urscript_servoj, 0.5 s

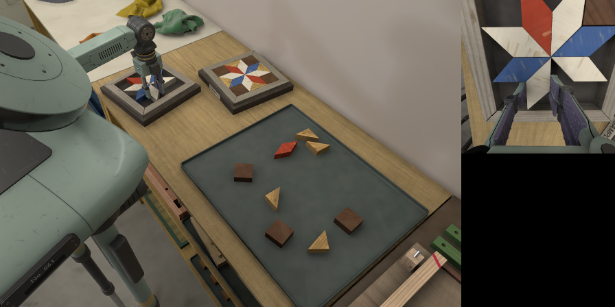R joints -83 105 85 96 75 94 -92, 659 291 50, 0 1 -100, 98 -19 0, 38. Torso joints 609. Base. Camera -35 -512 882, 54 36 -76, 55 -83 -1
servoj([-1.4532, 1.8324, 1.4798, 1.6704, 1.3100, 1.6334, -1.6142])
rq_move(175)
set_torso([0.609])
set_base([0.000, 0.000, 0.0000])

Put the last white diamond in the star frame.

servoj([-1.4531, 1.8308, 1.4813, 1.6697, 1.3109, 1.6320, -1.6132])
rq_move(143)
set_base([0.000, 0.000, -0.0001])
